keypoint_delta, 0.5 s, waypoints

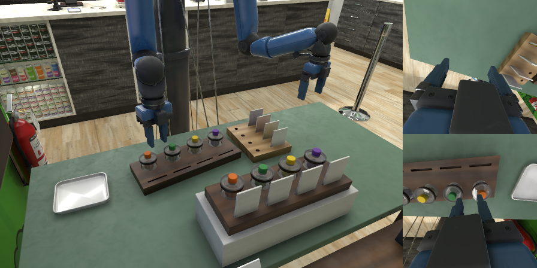R -132 483 672, 0 100 0, -79 0 -61, 34. L 430 454 954, 0 100 0, -83 0 -56, 94. Base. Camera 1466, 1 56 83, 100 -1 0

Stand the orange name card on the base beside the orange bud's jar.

R666485562477500520526501484 L500500500 B500500500
